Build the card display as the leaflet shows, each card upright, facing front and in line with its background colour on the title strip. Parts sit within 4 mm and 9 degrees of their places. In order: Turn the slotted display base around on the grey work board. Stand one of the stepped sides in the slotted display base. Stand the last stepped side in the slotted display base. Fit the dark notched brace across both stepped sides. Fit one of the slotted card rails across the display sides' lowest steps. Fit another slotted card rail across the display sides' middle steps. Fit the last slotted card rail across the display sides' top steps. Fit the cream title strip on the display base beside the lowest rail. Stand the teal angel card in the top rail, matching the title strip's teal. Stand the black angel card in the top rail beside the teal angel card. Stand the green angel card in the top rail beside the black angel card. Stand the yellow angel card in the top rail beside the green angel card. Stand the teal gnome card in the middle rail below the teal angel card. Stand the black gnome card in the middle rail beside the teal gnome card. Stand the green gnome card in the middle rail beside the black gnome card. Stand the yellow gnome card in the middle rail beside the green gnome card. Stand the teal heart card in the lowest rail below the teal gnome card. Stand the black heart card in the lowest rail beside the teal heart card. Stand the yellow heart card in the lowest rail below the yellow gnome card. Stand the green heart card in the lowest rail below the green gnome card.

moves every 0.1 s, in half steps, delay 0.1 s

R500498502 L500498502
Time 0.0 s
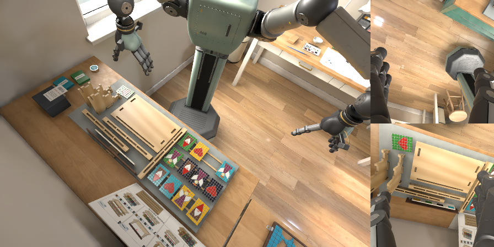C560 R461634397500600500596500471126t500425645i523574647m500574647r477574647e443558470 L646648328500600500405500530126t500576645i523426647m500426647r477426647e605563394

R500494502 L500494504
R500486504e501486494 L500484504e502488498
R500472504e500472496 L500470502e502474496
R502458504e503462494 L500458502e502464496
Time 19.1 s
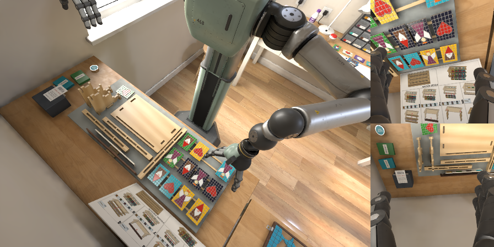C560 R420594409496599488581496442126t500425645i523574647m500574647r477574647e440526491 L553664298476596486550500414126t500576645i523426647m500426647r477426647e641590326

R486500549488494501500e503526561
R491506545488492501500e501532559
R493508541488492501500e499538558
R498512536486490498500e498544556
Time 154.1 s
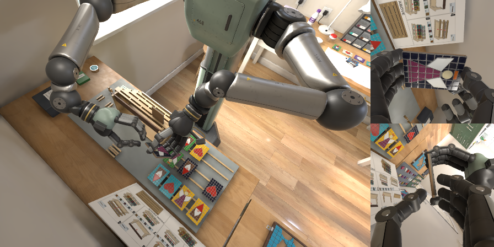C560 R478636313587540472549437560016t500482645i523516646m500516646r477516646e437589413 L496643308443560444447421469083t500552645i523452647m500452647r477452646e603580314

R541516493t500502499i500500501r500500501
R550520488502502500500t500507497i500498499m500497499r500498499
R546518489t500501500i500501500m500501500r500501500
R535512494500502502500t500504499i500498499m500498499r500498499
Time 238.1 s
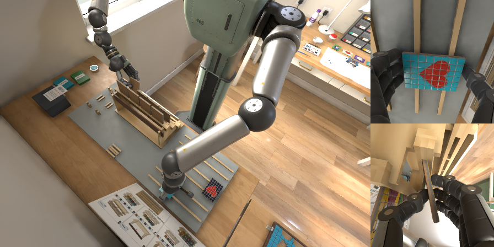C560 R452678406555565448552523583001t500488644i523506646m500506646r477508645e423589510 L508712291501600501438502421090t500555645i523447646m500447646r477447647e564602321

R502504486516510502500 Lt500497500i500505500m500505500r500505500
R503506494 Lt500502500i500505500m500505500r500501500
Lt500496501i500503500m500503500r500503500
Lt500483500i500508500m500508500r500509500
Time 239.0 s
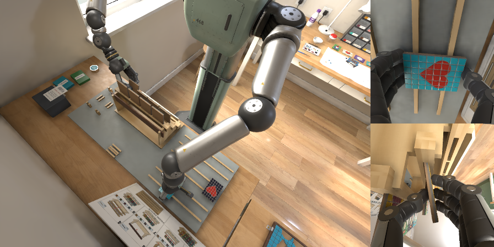C560 R452679404553570452555515582001t500488644i523506646m500506646r477507645e421589505 L508713290501600501438501421083t500553645i523452646m500452646r477452647e564602321

R501508494494524501500t500499500i500501500m500501500r500501500 L502474504498502502500
R499504494494526501500 L499452508491504507500
R498498496494524501500t500500499i500501500m500501500r500501500 L497432512487504511500e547450477
R498496496494524503500t500500499m500501500r500501500 L492420517480506516500e559440479
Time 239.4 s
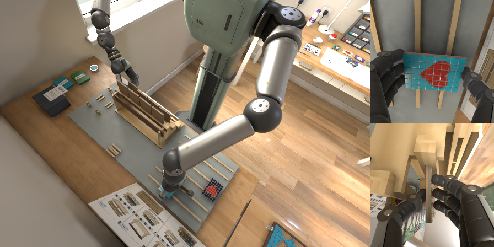C560 R452680402545569443565518573005t500485644i523508647m500508646r477508645e423590509 L507707291499600498437498422083t500552645i523452646m500452646r477452647e568598319

R498498496496522504500 L489416523476510519500e565450481
R498496498494516503500t500498499i500503499m500504499r500504500 L487412525473512523500e566454485
R500494502493512505500t500497499i500503499 L487414523473510523500
R497488506496506504500i500503499 L487412523471510523500
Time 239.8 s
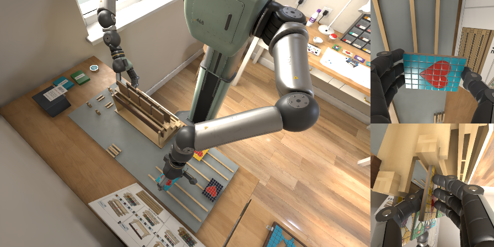C560 R450680401534567434575522562008t500484644i523510647m500510646r477510645e425590513 L505690295484597481434475429083t500552645i523452646m500452646r477452647e583586315

R493480509t500499500m500501500 L487414525471510521500
R484464512t500499501i500504501m500504501r500503501 L487414525471510521500
R482448514t500500501i500504501r500503501 L487414525473510523500
R489430509500500498500t500500501r500503501 L487416523473510523500e532470504
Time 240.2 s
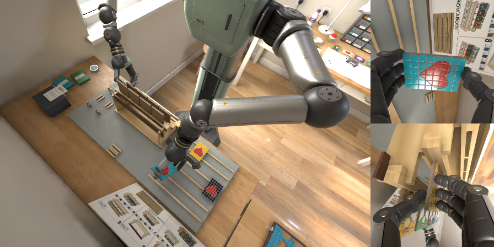C560 R448675403531566432577524559013t500482643i523513646m500513646r477513645e428590519 L501670300467587463436450442083t500552645i523452646m500452646r477452647e593578314

R496418500502500496500r500502501 L487416523471510521500
R506416481505498494500t500500501m500501500 L490420521473510521500
R513422461505496491500 L490428517476508519500
R521436438510496485500r500501500 L493444511480506516500
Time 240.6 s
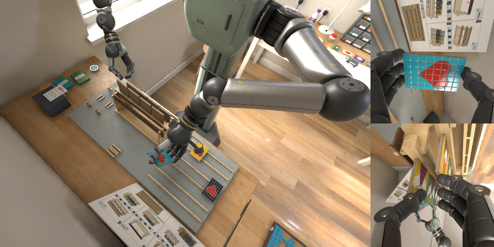C560 R447659403533566433577521560016t500482644i523516647m500516646r477516646e431589523 L498652305450570450442430459083t500552645i523452646m500452646r477452647e600573315

R527454423512496481500 L495464507489504511500
R532464411513496477500 L498482504495502506500
R535472407515496478500 L502494502
R535478405515494478500e460478373
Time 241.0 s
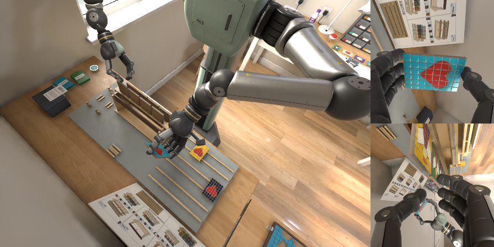C560 R452648387545566440577505563017t500482645i523516647m500516646r477516646e421585506 L496643307443561445447421468083t500552645i523452646m500452646r477452647e602572315

R535482405515494476500e470478372
R535482403515496476500
R537486404515496476500
R535486403513496475500
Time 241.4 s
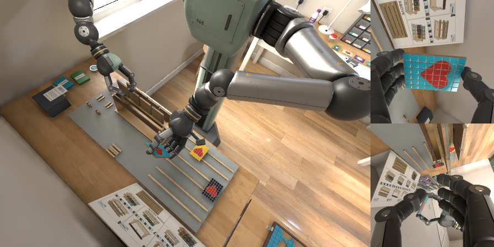C560 R459643366559563450574483566017t500482645i523516647m500516646r477517646e414581478 L496643307443561445447421469083t500552645i523452646m500452646r477452647e602571315

R535484403515496478500
R535484405515496478500
R535484405513496475500
R535484403513496475500
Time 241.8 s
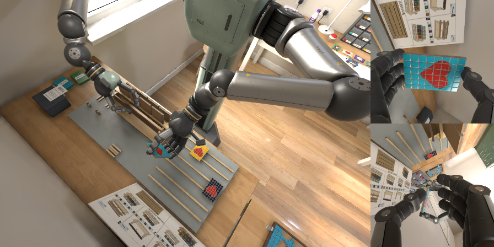C560 R467640344572557459566463565017t500482645i523516647m500516646r477517646e416583452 L496643307443561445447421468083t500552645i523452646m500452646r477452647e602571315

R535486403515496478500
R533486409514496480500
R529486419512496479500
R523488440508498485500
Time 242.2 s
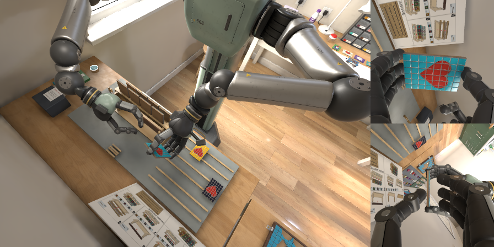C560 R474637323583547469555444562017t500482645i523516647m500516646r477517646e427586426 L496643307443561445447421468083t500552645i523452646m500452646r477452647e602571315

R516492464505500491500
R506496487 L499496506
R500498500
hold
